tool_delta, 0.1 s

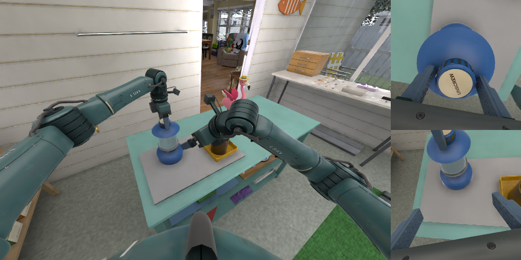R 6 313 340, -46 74 49, 72 -1 69, 110. L -146 366 497, -1 100 0, 49 1 -87, 67. Base. Camera 606, 0 63 77, 100 0 0

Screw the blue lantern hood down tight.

R500500500500500500501 L500501500499501440500 B500500500
